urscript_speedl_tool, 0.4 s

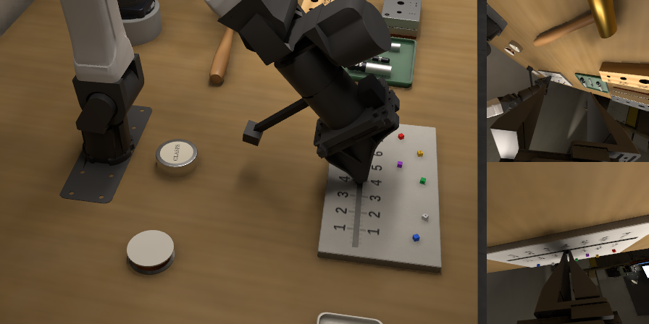R 140 599 626, 63 77 -11, 18 0 98, 5. L 21 501 1018, 25 64 -73, 78 31 54, 75. Camera 624, -1 68 73, 100 1 0

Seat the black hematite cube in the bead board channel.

speedl(in_tool([0.001, -0.001, 0.005, 0.00, 0.18, 0.00]), a=5) # right
rq_move(248) # right
speedl(in_tool([0.000, 0.000, 0.000, 0.00, 0.00, 0.00]), a=5) # left
rq_move(0) # left
